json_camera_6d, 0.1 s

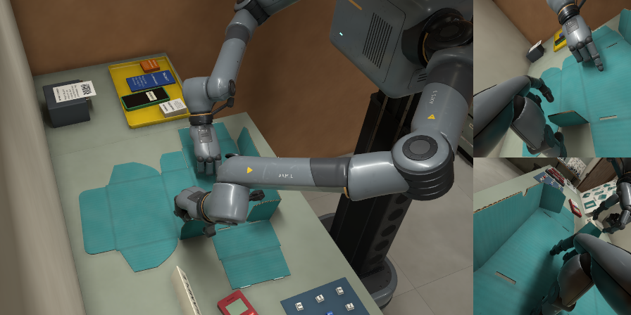R -70 37 1330, -5 73 69, 23 68 -70, 67, tips 17 -12 122, 28 99 125, 6 43 75, -13 40 67. L -94 144 1124, -13 65 75, 64 63 -44, 36, tips 17 -10 113, 27 -82 114, 6 -44 75, -13 -40 67. Base. Camera 979, 5 -71 -70
{"right": {"position": [-0.070, 0.037, 1.330], "rotation": [0.972, -0.121, 0.199, 0.228, 0.677, -0.700], "gripper": 0.067, "thumb": [0.017, -0.012, 0.122], "index": [0.028, 0.099, 0.125], "middle": [0.006, 0.043, 0.075], "ring": [-0.013, 0.040, 0.067]}, "left": {"position": [-0.094, 0.144, 1.124], "rotation": [0.753, -0.425, 0.502, 0.645, 0.629, -0.435], "gripper": 0.036, "thumb": [0.017, -0.010, 0.113], "index": [0.027, -0.082, 0.114], "middle": [0.006, -0.044, 0.075], "ring": [-0.013, -0.040, 0.067]}, "base": [0.000, 0.000, 0.000]}

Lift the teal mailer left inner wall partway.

{"right": {"position": [-0.070, 0.045, 1.345], "rotation": [0.973, -0.123, 0.196, 0.226, 0.692, -0.686], "gripper": 0.052, "thumb": [0.018, -0.007, 0.122], "index": [0.028, 0.090, 0.127], "middle": [0.006, 0.043, 0.076], "ring": [-0.013, 0.040, 0.068]}, "left": {"position": [-0.059, 0.176, 1.107], "rotation": [0.666, -0.476, 0.574, 0.730, 0.574, -0.372], "gripper": 0.036, "thumb": [0.017, -0.011, 0.114], "index": [0.027, -0.082, 0.114], "middle": [0.006, -0.044, 0.075], "ring": [-0.013, -0.040, 0.067]}, "base": [0.000, 0.000, 0.000]}
